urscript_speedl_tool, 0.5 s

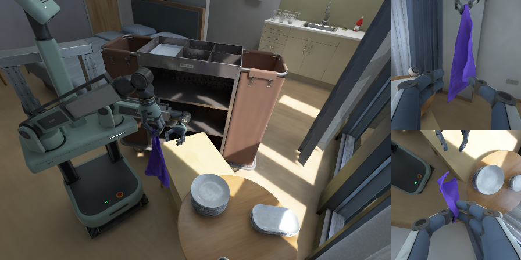R -142 558 635, 10 99 -3, 96 -10 -24, 0, tips 0 -6 143, 12 8 144, -12 7 143. L -80 755 798, -26 -4 -97, -97 0 26, 44, tips 0 31 146, 12 -30 147, -12 -30 147. Camera 1594, 4 64 76, 100 -6 0

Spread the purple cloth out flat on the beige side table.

speedl(in_tool([0.002, 0.001, 0.000, 0.00, -0.02, -0.83]), a=5) # right
rq_move(255) # right
set_thumb([0.000, 0.000, 0.000]) # right
set_index([0.000, 0.000, 0.000]) # right
set_middle([0.000, 0.000, 0.000]) # right
speedl(in_tool([-0.021, 0.060, -0.012, -0.07, 0.00, 0.00]), a=5) # left
rq_move(166) # left
set_thumb([0.000, 0.000, 0.000]) # left
set_index([0.000, 0.000, 0.000]) # left
set_middle([0.000, 0.000, 0.000]) # left
